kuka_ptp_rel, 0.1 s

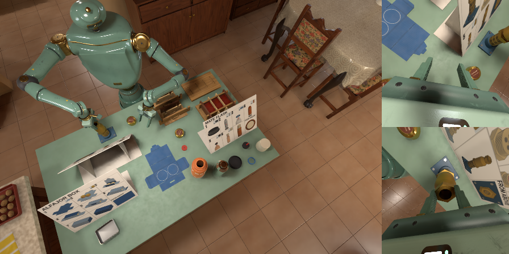R joints 100 26 -107 95 -113 90 -53, 477 -108 193, 0 0 -100, 100 6 0, 42. L joints 39 52 -42 120 -149 84 -11, 478 202 181, 43 -35 -83, -61 -79 1, 62. Torso joints 376. Base. Camera 1009 458 1303, -39 4 -92, 7 100 2

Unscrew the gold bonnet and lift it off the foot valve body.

R: PTP_REL {A1 0.95, A2 -0.18, A3 -1.08, A4 0.13, A5 1.23, A6 -1.00, A7 -12.46}
R: GRIP(32.1)
